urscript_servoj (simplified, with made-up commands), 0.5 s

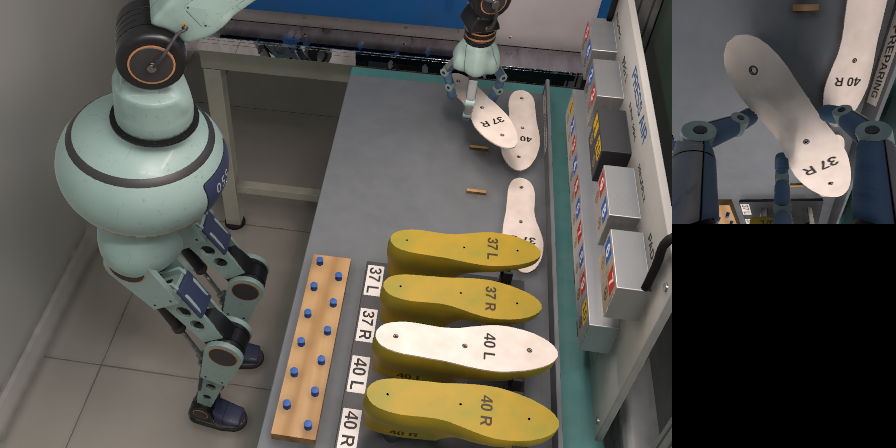R joints -21 43 78 -3 52 53, 548 213 139, 1 1 -100, 86 -51 0, 73, tips 0 -42 147, 44 26 147, -37 18 146. Torso joints 287. Base. Camera 484 -1076 1137, -11 67 -74, 99 17 0
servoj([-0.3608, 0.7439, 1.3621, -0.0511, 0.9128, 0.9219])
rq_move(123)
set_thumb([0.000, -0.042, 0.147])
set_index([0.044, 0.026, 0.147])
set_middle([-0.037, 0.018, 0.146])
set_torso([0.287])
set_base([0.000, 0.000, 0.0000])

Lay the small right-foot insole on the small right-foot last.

servoj([-0.1883, 0.6025, 1.5131, -0.0339, 0.9063, 0.3760])
rq_move(150)
set_thumb([0.000, -0.040, 0.146])
set_index([0.035, 0.020, 0.146])
set_middle([-0.034, 0.020, 0.146])
set_base([0.000, 0.000, 0.0002])
